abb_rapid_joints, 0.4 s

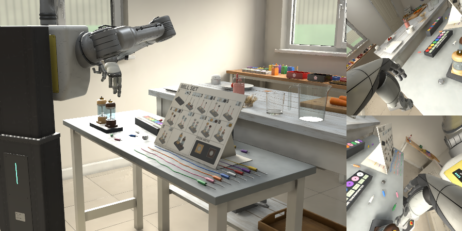R joints 95 33 -96 93 -60 99 34, 448 -59 203, 0 0 -100, -78 -63 0, 56, tips 12 8 135, 19 100 137, 5 62 119, -11 44 71. L joints 66 62 -58 96 96 -58 -14, 702 235 221, -3 -1 -100, -53 85 0, 61, tips 12 -12 134, 25 -89 135, 7 -89 135, -11 -44 71. Torso joints 725. Base. Camera -1281 -1116 529, 89 39 -22, 40 -92 0
T_ROB_R: MoveAbsJ [94.8,33.1,-96.0,93.1,-60.1,98.7,34.2], vmax, fine, tool0;
T_ROB_R: g_MoveTo 56.2;
T_ROB_R: Set_thumb [11.6,8.5,135.0];
T_ROB_R: Set_index [19.4,99.6,136.6];
T_ROB_R: Set_middle [5.1,62.1,119.2];
T_ROB_R: Set_ring [-10.6,43.9,71.2];
T_ROB_L: MoveAbsJ [65.6,62.5,-57.6,96.3,96.1,-57.7,-13.7], vmax, fine, tool0;
T_ROB_L: g_MoveTo 60.7;
T_ROB_L: Set_thumb [12.3,-12.3,134.1];
T_ROB_L: Set_index [25.3,-89.3,135.1];
T_ROB_L: Set_middle [6.9,-89.3,135.3];
T_ROB_L: Set_ring [-10.7,-43.6,71.1];
Set_torso [724.8];
Set_base [0.0,0.0,0.0];

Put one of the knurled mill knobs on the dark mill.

T_ROB_R: g_MoveTo 103.7;
T_ROB_R: Set_thumb [8.9,-10.1,133.0];
T_ROB_R: Set_index [25.5,112.7,135.2];
T_ROB_R: Set_middle [6.6,112.6,134.6];
T_ROB_R: Set_ring [-10.6,44.0,70.5];
T_ROB_L: Set_thumb [12.1,-12.5,134.1];
T_ROB_L: Set_middle [6.9,-89.2,135.4];
T_ROB_L: Set_ring [-10.7,-43.5,71.2];
Set_base [0.0,0.1,0.0];
